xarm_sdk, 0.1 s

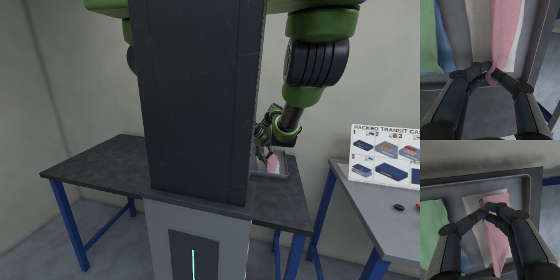R 727 -154 85, 22 -19 -96, -4 -98 19, 0, tips 0 -16 144, 12 0 145, -12 -3 145. L 532 -147 77, 16 -18 -97, -3 -98 18, 0, tips 0 9 146, 12 -5 147, -12 -5 147. Base. Camera -477 -129 577, 89 26 -38, 28 -96 1
right.set_servo_cartesian([726.9, -154.3, 84.7, 168.8, -12.7, 0.0])
right.set_gripper_position(0)
right.move_thumb(0.0, -15.8, 143.7)
right.move_index(11.5, 0.4, 144.6)
right.move_middle(-11.5, -2.7, 145.4)
left.set_servo_cartesian([532.4, -147.4, 77.3, 169.7, -9.6, -0.2])
left.set_gripper_position(0)
left.move_thumb(0.0, 8.7, 146.2)
left.move_index(11.5, -5.1, 147.4)
left.move_middle(-11.5, -4.9, 147.2)
base.move(0.0, 0.0, 0.0)

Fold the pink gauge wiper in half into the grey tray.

right.set_servo_cartesian([727.2, -139.0, 74.6, 170.7, -12.9, 0.0])
right.move_thumb(0.0, -14.2, 143.3)
right.move_index(11.5, 0.4, 144.4)
right.move_middle(-11.5, -5.3, 144.1)
left.set_servo_cartesian([532.3, -138.1, 68.9, 171.0, -9.5, 0.1])
left.move_thumb(0.0, -0.3, 142.7)
left.move_index(11.5, 2.0, 143.9)
left.move_middle(-11.5, 1.9, 144.2)
